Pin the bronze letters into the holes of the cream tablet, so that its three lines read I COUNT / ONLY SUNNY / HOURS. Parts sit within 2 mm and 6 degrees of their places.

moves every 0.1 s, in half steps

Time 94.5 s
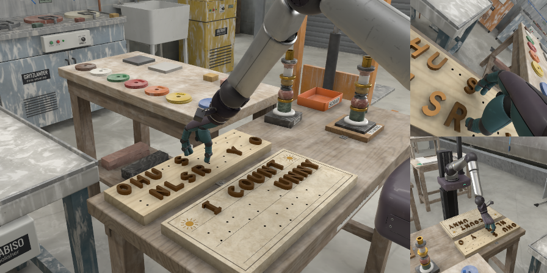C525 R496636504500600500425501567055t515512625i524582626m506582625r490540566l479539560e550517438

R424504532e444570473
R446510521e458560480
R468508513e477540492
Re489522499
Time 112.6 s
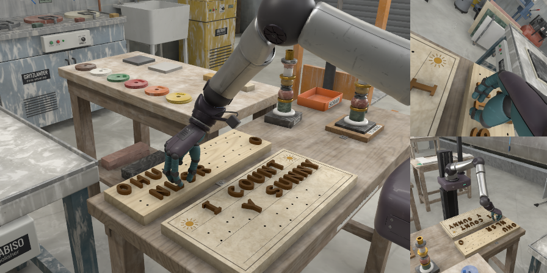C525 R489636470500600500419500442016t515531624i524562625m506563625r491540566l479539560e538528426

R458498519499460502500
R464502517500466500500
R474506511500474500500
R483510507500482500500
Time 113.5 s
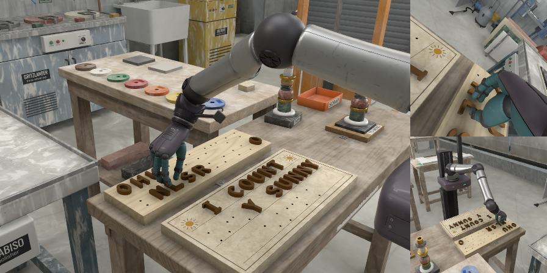C525 R482637474500600500433500425016t515531624i524562625m506563625r491540566l479539560e538540433

hold
R503508499
R503518499
R503524499
R503520499t500505500i500496500m500495500e496522500
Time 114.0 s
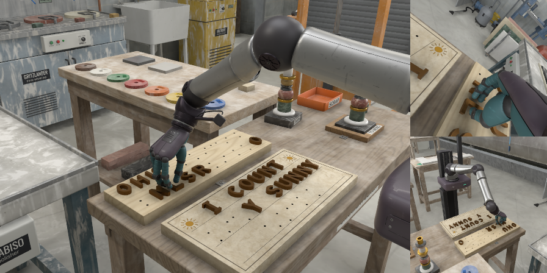C525 R482640473500600500433500425016t515531624i524562625m506563625r491540566l479539560e538542433

R503514499
Rt500505500i500495500m500496500
Rt500505500i500495500m500496501
Rt500499500i500495500m500502501
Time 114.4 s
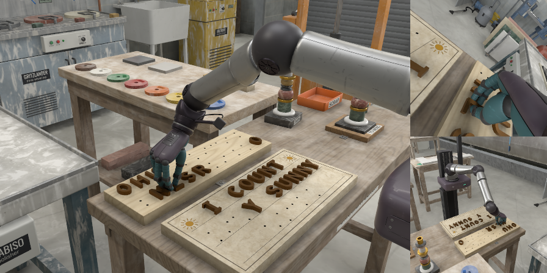C525 R482642473500600500433500425006t515536625i524557626m506556625r491540566l479539560e537544433

Rt500502499i500499499m500501500
Rt500507498i499498499m500499499l500500499
Rt501512497i499497499m500497499r500500497l501500497
R503500499t501513496i499495498m500496498
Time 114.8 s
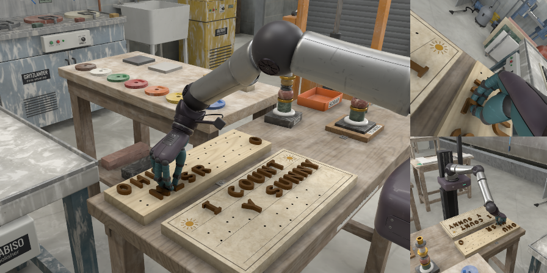C525 R482642473500600500433500425005t515537624i524557626m506556625r491540565l479539559e537544433

R503488499r500500497l501501497
R503472499i499494498m499495498r500500497l501500497
R505462498l500500498
R511462492r500500497l500500498
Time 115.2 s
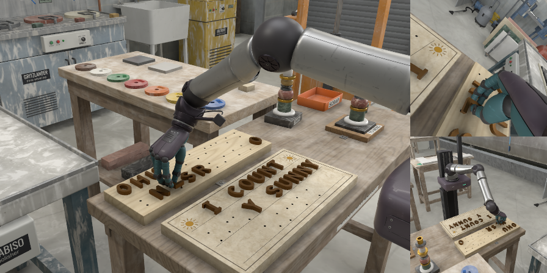C525 R482639473500600500433500425004t515538624i524556625m506556625r491540561l479539555e537541433

R529472479
R549482463m500494498r499500497l500501498
R573488444e501432455
R590494428e502430449
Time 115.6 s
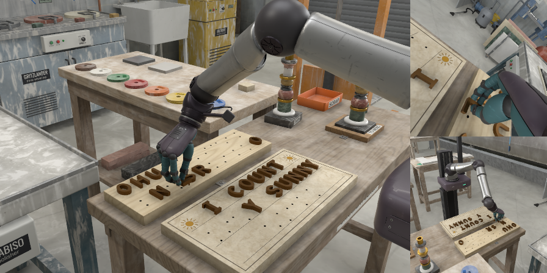C525 R489635468500600500433500425004t515538624i524556625m506556625r490539558l479540553e538532428

R601496420r500501499l500501498e506430446
R605498418e512432452
R606498416e515438458
R605500418r500502499e517444464
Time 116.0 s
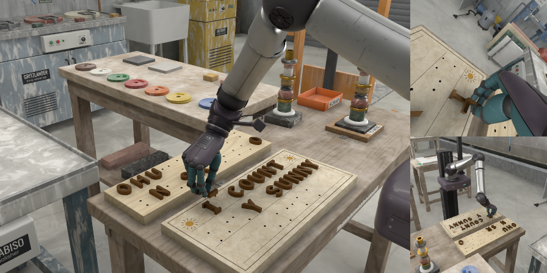C525 R506635454499600500433500425004t515537624i524556625m506556625r490540557l478541551e539520419

R597500424e516454470
R584502436e514464478
R562506451e507480486
R543512466
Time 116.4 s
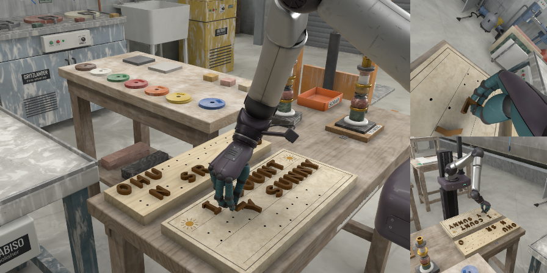C525 R520635443500600500433500425004t515537624i524556625m506556625r490542556l478541551e542513415

R524510481
hold
R505500498
hold
hold
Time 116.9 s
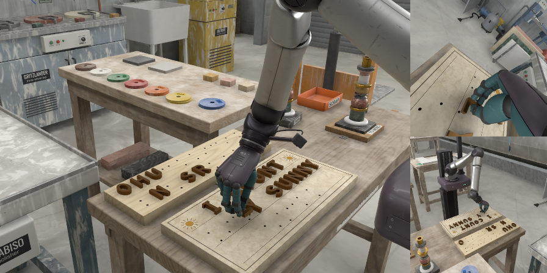C525 R523637440500600500433500425004t515537624i524556625m506556625r490542556l478541551e542513415

R502500501
R502504501500498500500
R503508499500496500500
R503510499
R503512499
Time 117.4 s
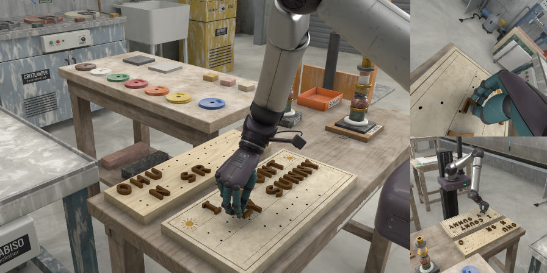C525 R523638440500600500435500424004t515537624i524556625m506556625r490542556l478541551e541514415

R503514499
R503514499
R502514501
R502512501
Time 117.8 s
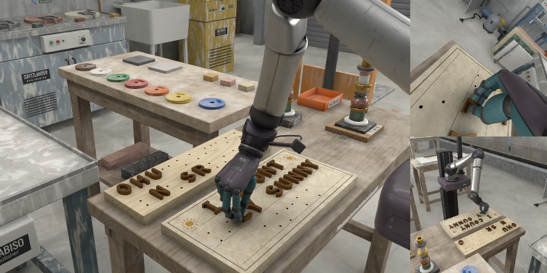C525 R523641440500600500435500424004t515537624i524556625m506556625r490542556l478541551e541516416

R504510502
hold
R503502499
hold
R502498501
hold
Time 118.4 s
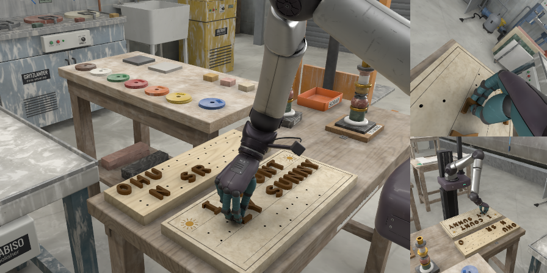C525 R523642440500600500435500424004t515537624i524556625m506556625r490542556l478541551e540516417

hold
R503500499
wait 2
Rt501510497m500494497r499501499
R503498499t501505499i499497499m500497499r500501500
Rt500499500i500501500m500501500r500499500
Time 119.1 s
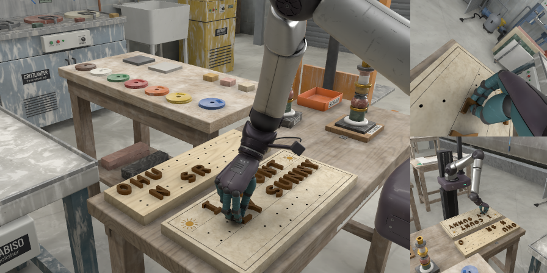C525 R523642440500600500435500424004t515537625i524556625m507556625r490543556l478541551e540516417

Rt500498500i500503500m500503500r500499500
R503496499t500496500i500505500m500505500
R503482499t500495500i500505500m500506500r500499502l500499502
R502468501r500499503l500499503
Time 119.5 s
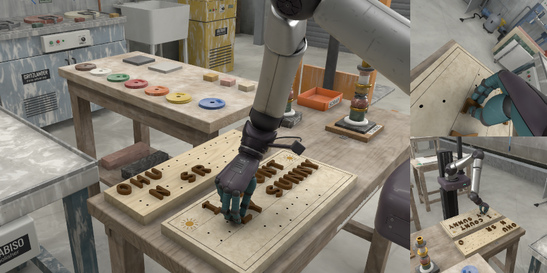C525 R523641440500600500435500424013t515533625i524561625m507561625r490541557l478541551e541516416

R502468501t500498500r500499507l501497504
R498476504500504500500t500496500i500505500m500505501l501499505
R489486508500512500500t500484500i500516500m500516501r500500504
R478490516500522500500t500482500i500518500m500518500r500500502l500500503
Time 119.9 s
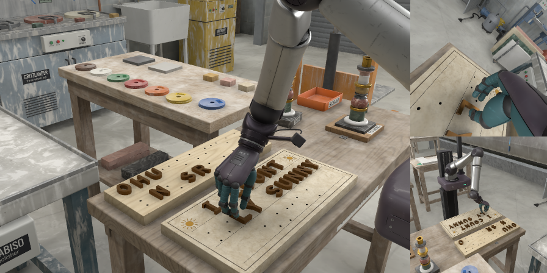C525 R522636441500600500433500426028t515526625i524568626m507569626r490540563l479539557e542512415

R464494521499532502500r500500502
R454496528499540502500r500500502l500500502e497502496
R447498531502546501500e495504493
R445498532502548501500e494506490
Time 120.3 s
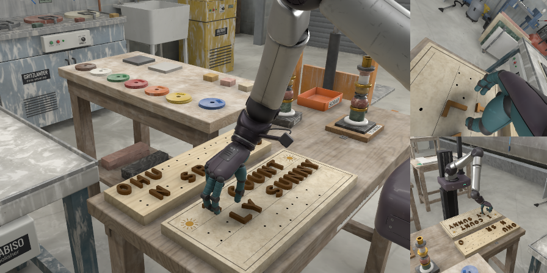C525 R515636445500600500419500442054t515513625i524581626m507582625r490540566l478539559e542512415

R445498532502548501500
R446498533500546500500
R445498532500546500500
R445498532499546502500
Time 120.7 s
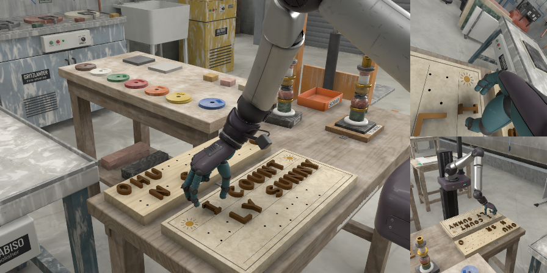C525 R505636451500600500406500467054t515512625i524581626m507582625r490540566l478539560e542513414

R445498532501548503500
R446496533502548501500
R446496533502548501500e488510480
R445498532500546500500
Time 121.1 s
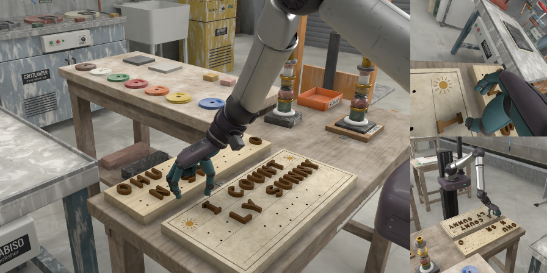C525 R495636456500600500400500495054t515512625i524581626m507582625r490540566l478539560e540514412

R445498532500546500500
R445498532500546500500
R445498532502548501500
R446498530502546501500
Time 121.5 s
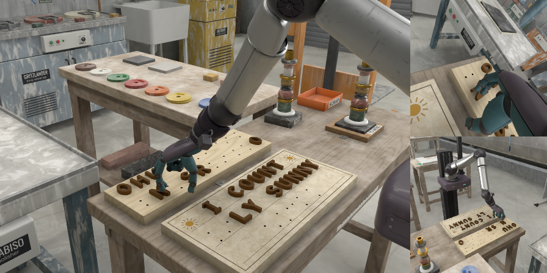C525 R485636462500600500402501522054t515512625i524581626m507582625r490540566l478539560e538516409

R451498528502542501500
R459500526501536503500
R469504520501528503500
R479508514502520501500
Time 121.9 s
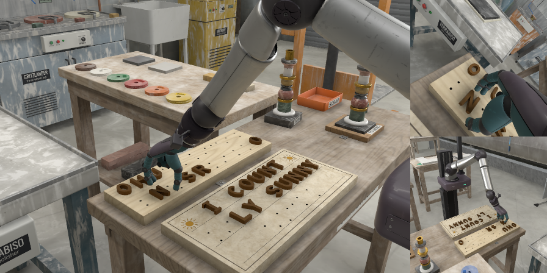C525 R477636466500600500410500544054t515512625i524581626m507582625r490540566l478539560e537519409

R490508506
R498504504500504500500
R502500501
hold
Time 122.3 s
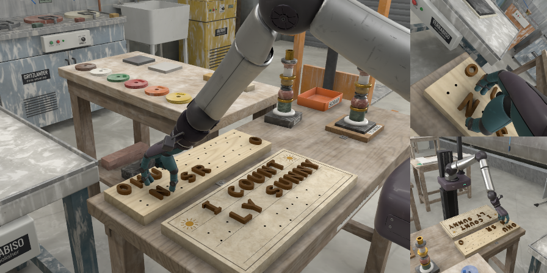C525 R476637467500600500412500548054t515512625i524581626m507582625r490540566l478539560e536520409

hold
R503508499
R503518499
R503524499
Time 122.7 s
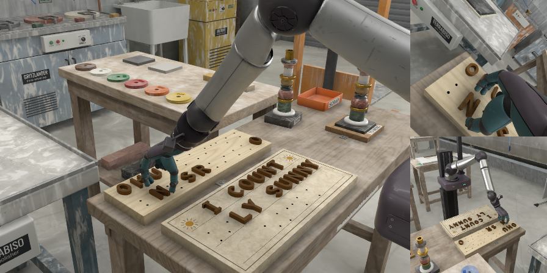C525 R476639467500600500412500548054t515512625i524581626m507582625r490540566l478539560e536521409

R503522499t500507500i500495500m500495500
R503514499
R503506499i500495500m500495500
Rt500500499i500500499m500495500
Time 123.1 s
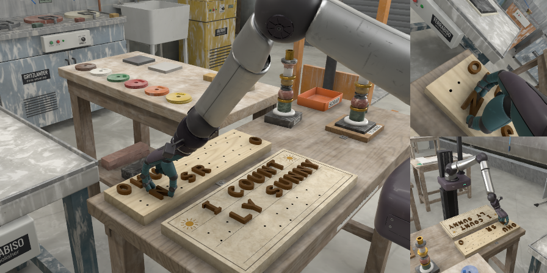C525 R476642467500600500412500548046t515517625i524578626m507577625r490540566l478539560e535524409

Rm500495500
Rm500495500
Rm499500500
Rt500506500i500498501m500499500r500500499l500500499
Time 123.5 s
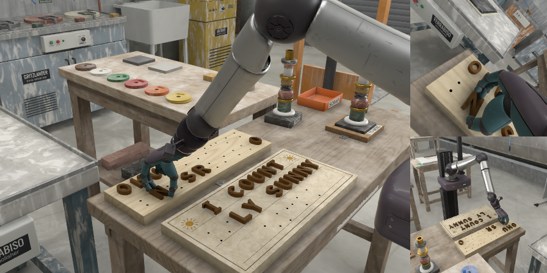C525 R476642467500600500412500548045t515516624i524578625m506574625r490540566l478539560e535524409

R504498500t500511499i500496500m500497499r500500497l501500497
R504486500t501512499i499495500m500495499
R503470499r500500497l501501497
R505460498t501511498i499494499m500493498r500500497
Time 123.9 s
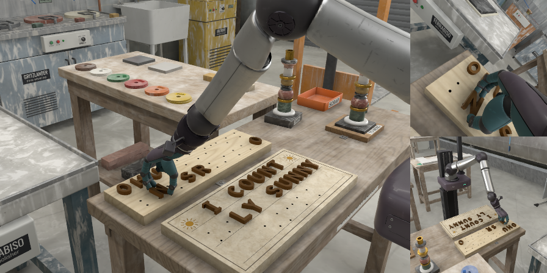C525 R476639467500600500412500548042t515518624i523577625m506574625r490540562l479540556e535522409

R510462494i500493499l500500498
R528472481r500500497l500500498
R548482464
R576490443r500501497l500501498
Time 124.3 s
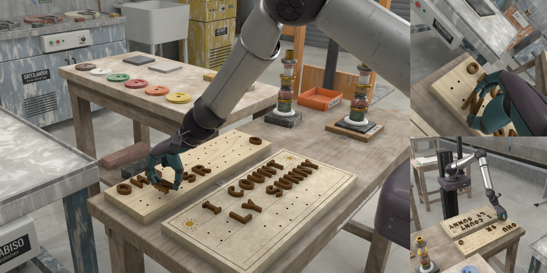C525 R481635463499600500412500548042t515518624i524576625m507573625r490540559l479540554e538517406

R594496430
R605496422
R607498421i499495500m499494499r500501498l500501498
R607498421
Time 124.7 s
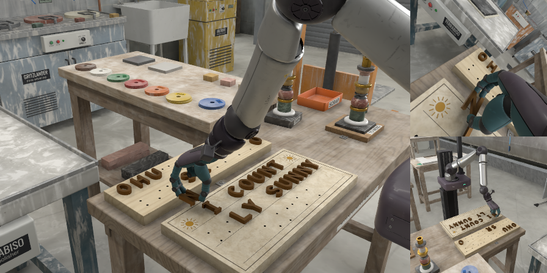C525 R498635450499600500412499548042t515518624i524577625m506573625r490541557l478541551e538513391

R607500423
R598500430i500494499r499502499
R585502439
R563506454
